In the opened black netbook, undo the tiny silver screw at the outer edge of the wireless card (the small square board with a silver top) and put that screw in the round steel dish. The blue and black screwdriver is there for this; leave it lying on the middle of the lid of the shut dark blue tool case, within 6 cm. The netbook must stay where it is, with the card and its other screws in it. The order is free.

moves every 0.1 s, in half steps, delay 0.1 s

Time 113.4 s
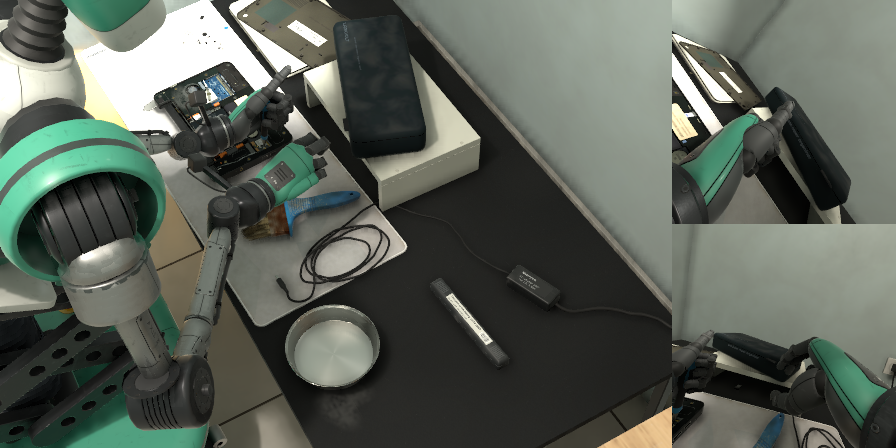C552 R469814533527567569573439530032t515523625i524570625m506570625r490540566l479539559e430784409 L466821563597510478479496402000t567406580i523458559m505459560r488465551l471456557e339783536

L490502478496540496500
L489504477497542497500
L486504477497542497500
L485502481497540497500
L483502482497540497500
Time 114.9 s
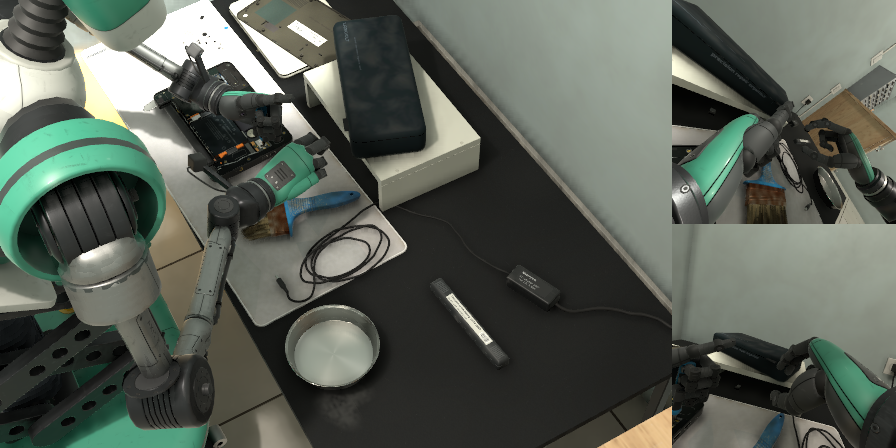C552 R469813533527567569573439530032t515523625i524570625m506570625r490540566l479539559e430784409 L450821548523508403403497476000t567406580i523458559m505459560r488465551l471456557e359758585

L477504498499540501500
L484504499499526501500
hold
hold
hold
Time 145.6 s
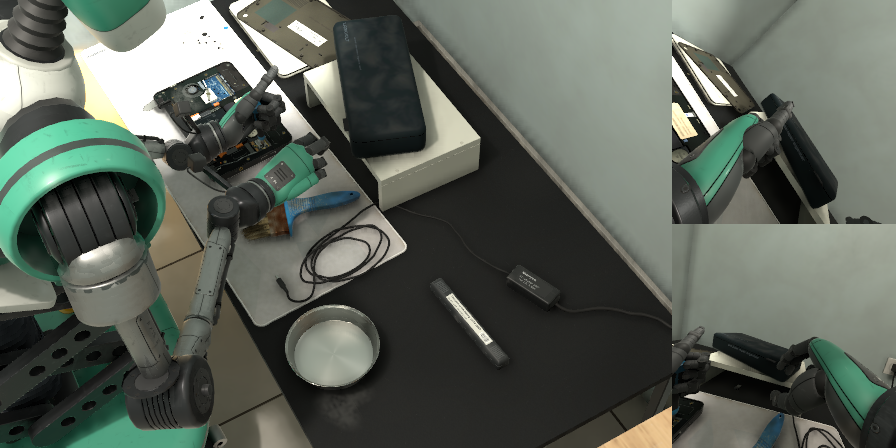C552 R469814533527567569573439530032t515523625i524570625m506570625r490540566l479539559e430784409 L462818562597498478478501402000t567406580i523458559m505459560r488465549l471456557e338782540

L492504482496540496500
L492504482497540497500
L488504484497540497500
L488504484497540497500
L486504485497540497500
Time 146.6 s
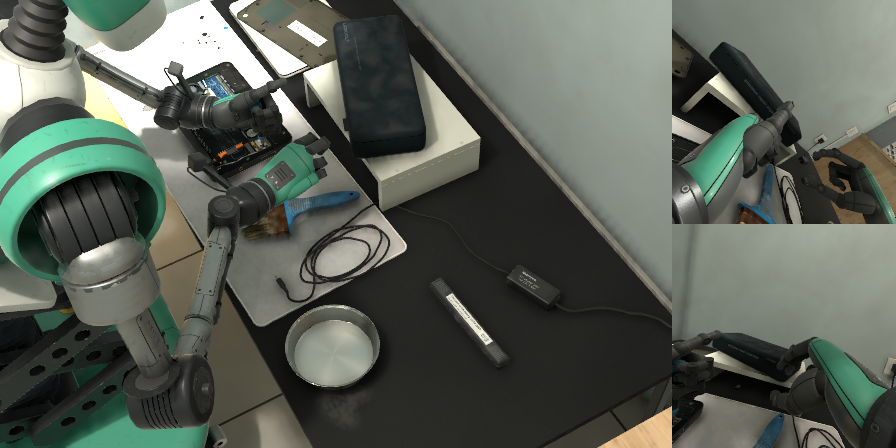C552 R469813533527567569573439530032t515523625i524570625m506570625r490540566l479539559e430784409 L454818553557496418418501443000t567406580i523458559m505459560r488465549l471456557e347765577

L481502491497540497500
L484504494497540500500
L483504495497542500500
L481504494497542500500
L481504497497542500500
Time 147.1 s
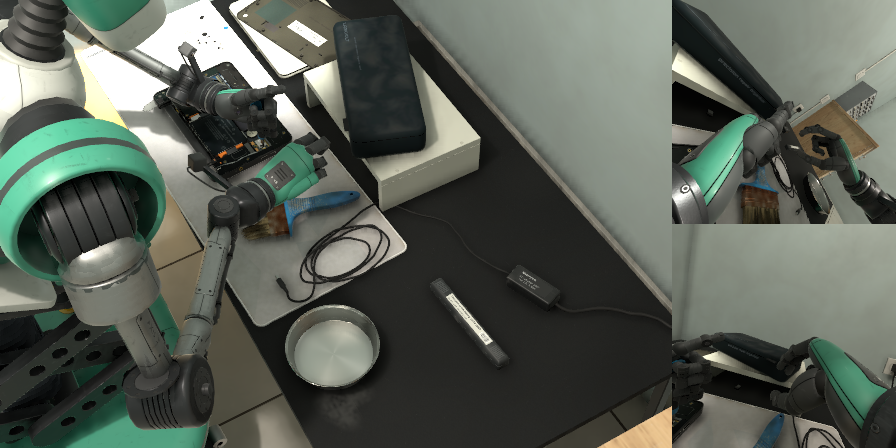C552 R469813533527567569573439530032t515523625i524570625m506570625r490540566l479539559e430784409 L448818550524496403403501476000t567406580i523458559m505459560r488465549l471456557e357762582

L483502498497542500500
L484502499497534500500
L489504498499520499500
hold
hold
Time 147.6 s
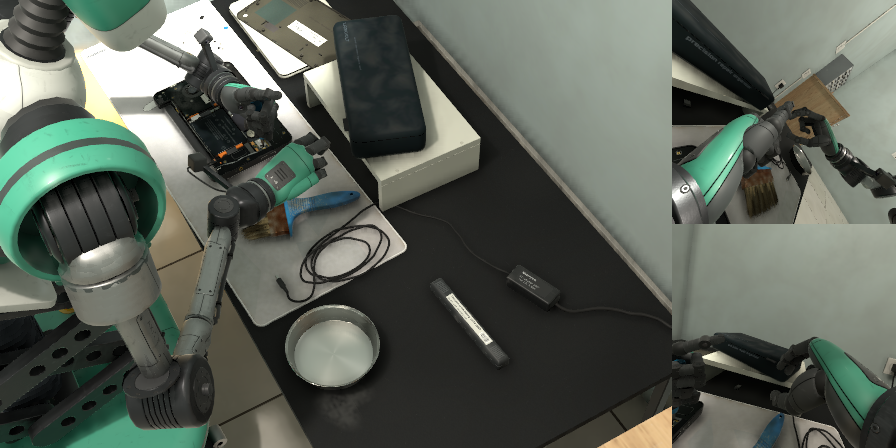C552 R469813533527567569573439530032t515523625i524570625m506570625r490540566l479539559e430784409 L444818550501496400400501499000t567405580i523458559m505459560r488465549l471456557e365762582

hold
hold
L501508499
L503512500497492500500
L508512500497476500500
L514512499496464502500
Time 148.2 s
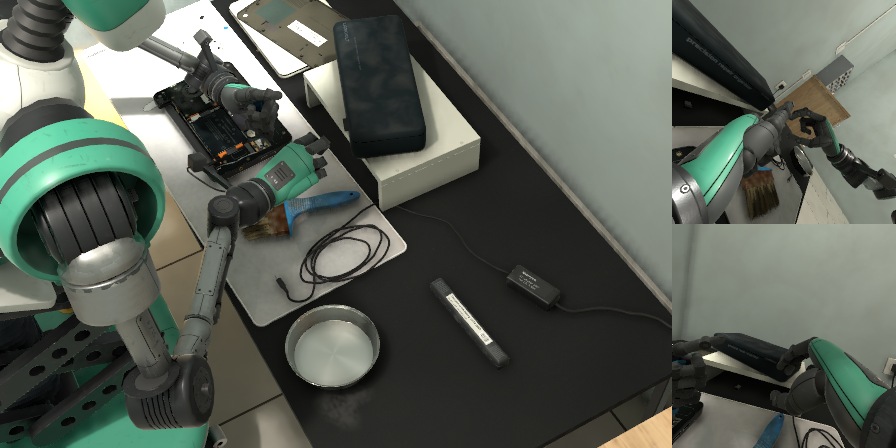C552 R469813533527567569573439530032t515523625i524570625m506570625r490540566l479539559e430784409 L445819550508497400400502492000t567406580i523458559m505459560r488465549l471456557e363763582

L517514502496458502500
L517514502496458502500
L516512506493458502500
L515512508492458500500
L515514508493456499500
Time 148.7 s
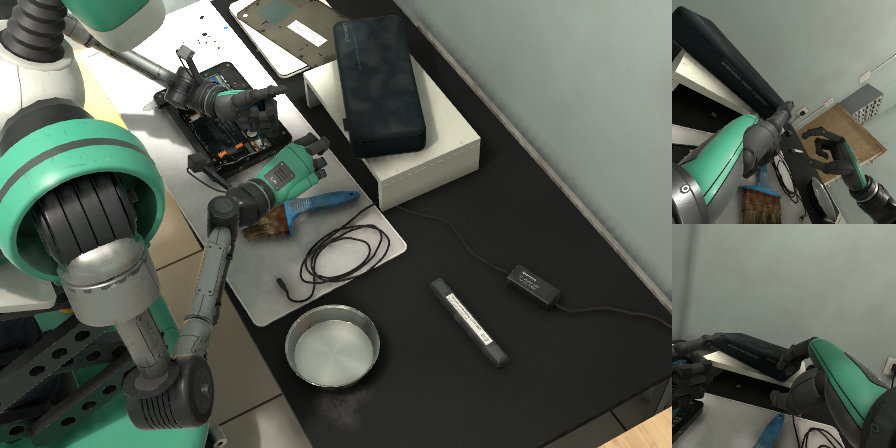C552 R469814533527567569573439530032t515523625i524570625m506570625r490540566l479539559e429784409 L451819551543497410410502457000t567406580i523458559m505459560r488466549l471456557e352763579

L513514509493456499500
L512514511493456499500
L512516511493458499500
L511516512493458499500
L511516512493456499500
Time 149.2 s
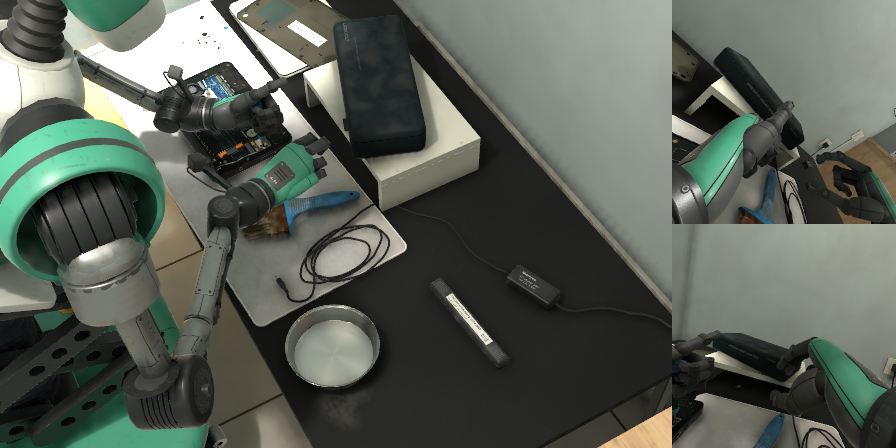C552 R469813533527567569573439530032t515523625i524570625m506570625r490540566l479539559e430784409 L457819555572498431431502428000t567406580i523458559m505459560r488466548l471456557e343769570

L508516512494456497500
L505516515493456496500
L505516515493456496500
L504516517493456496500
L502516518493456496500
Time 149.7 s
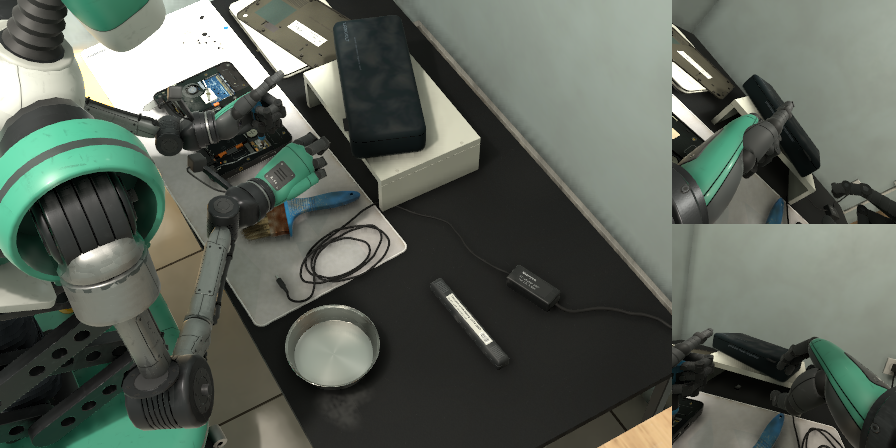C552 R469813533527567569573439530032t515523625i524570625m506570625r490540566l479539559e430784409 L461819560592498462462502408000t567406580i523458559m505459560r488466548l471456557e337779551

L504518517494456497500
L499518516496456496500
L497518516494462495500
L495518509494478495500
L496518502
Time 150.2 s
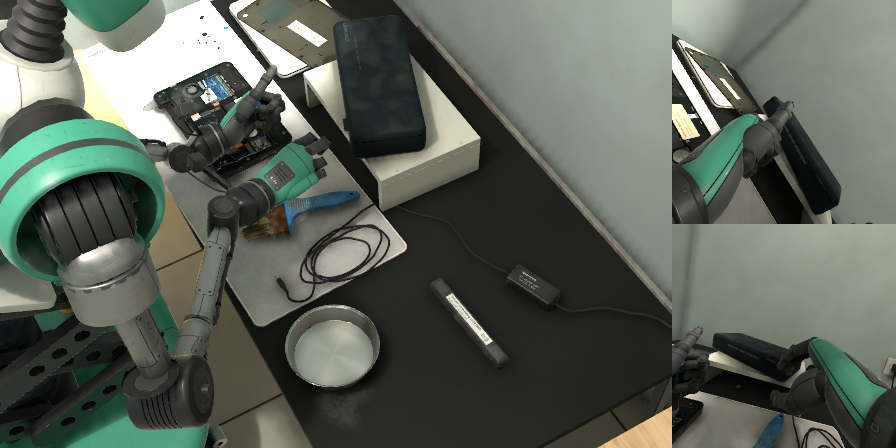C552 R469813533527567569573439530032t515523625i524570625m506570625r490540566l479539559e430784409 L462818565600498492492502400000t567406580i523458559m506459560r488466548l471456557e341784530

hold
hold
L494516495497506495500
L494510489497520495500
L491506484495534493500
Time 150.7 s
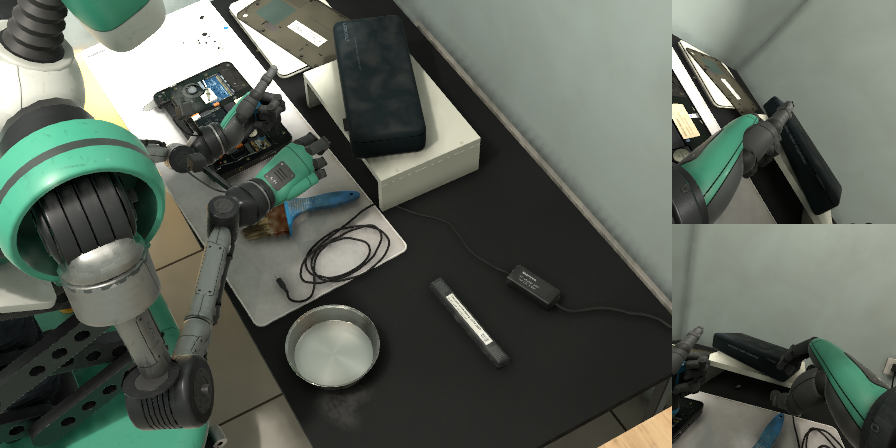C552 R469813533527567569573439530032t515523625i524570625m506570625r490540566l479539559e430784409 L462818563599499485485502401000t567406580i523458559m505459560r488465548l471456557e339783534

L491504484495538493500
L491504484496540496500
L489502485496540496500
L488504484497540497500
L488504484497540497500
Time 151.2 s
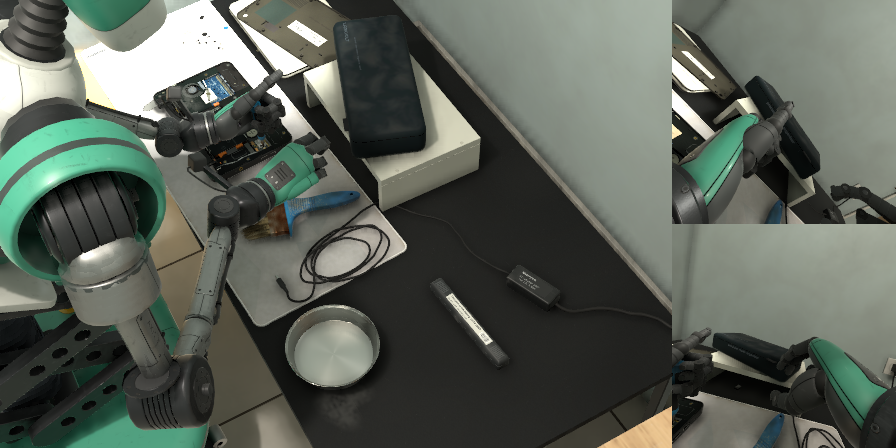C552 R469813533527567569573439530032t515523625i524570625m506570625r490540566l479539559e430784409 L459818558587496451451501413000t567406580i523458560m505459560r488465548l471456557e338775558

L486504485497540497500
L486504485497542500500
L485504487497542500500
L485502489496542499500
L482502490497542497500
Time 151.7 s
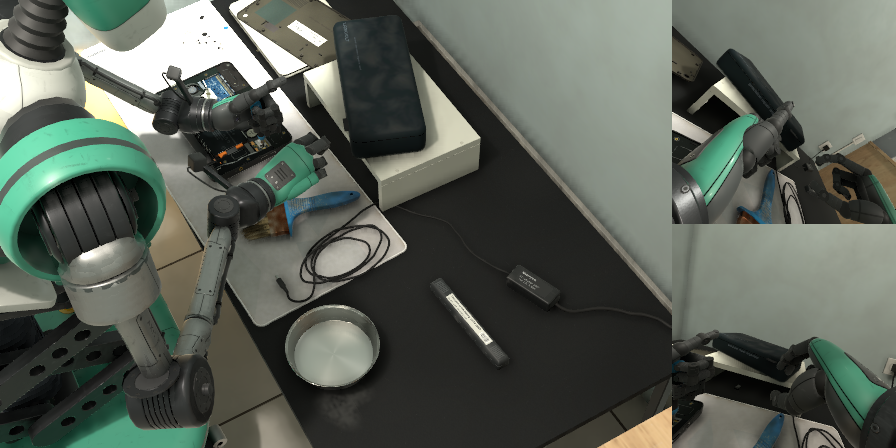C552 R469813533527567569573439530032t515523625i524570625m506570625r490540566l479539559e430784409 L455818553563496423423501437000t567406580i523458560m505459560r488465548l471456557e345766575

L482504490499542499500
L482504490499540499500
L484504494497540500500
L483504495497542500500
L483502495497542500500
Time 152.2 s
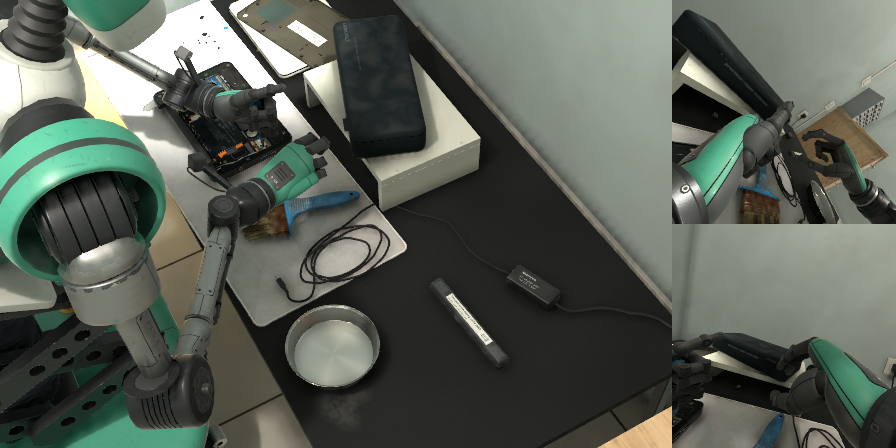C552 R469813533527567569573439530032t515523625i524570625m506570625r490540566l479539559e430784409 L449818551531496405405501469000t567406580i523458560m505459560r488465548l471456557e355763581

L480504495499542499500
L480504495499542499500
L484502499497536500500
L492502500497520500500
hold
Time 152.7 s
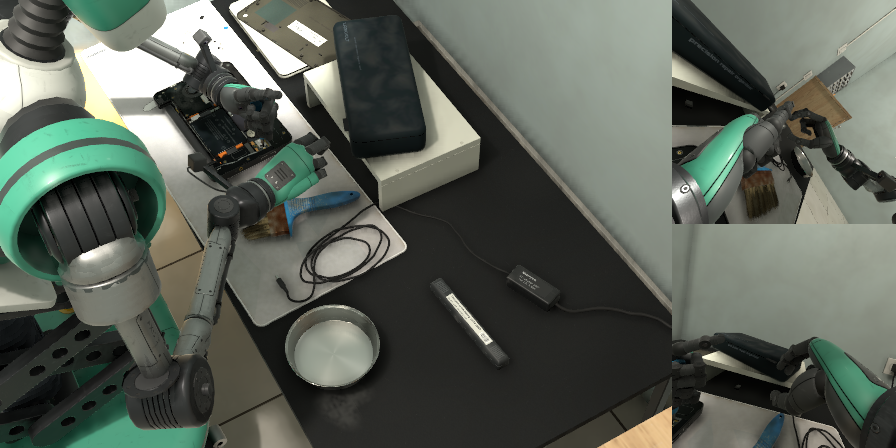C552 R469814533527567569573439530032t515523625i524570625m506570625r490540566l479539559e430784409 L444818550501496400400501499000t567405580i523458560m505459560r488465549l471456557e365763582

hold
L500502497
L500504497
L500508497
L503510500497492500500
L510512501497476500500
L514514499497464500500
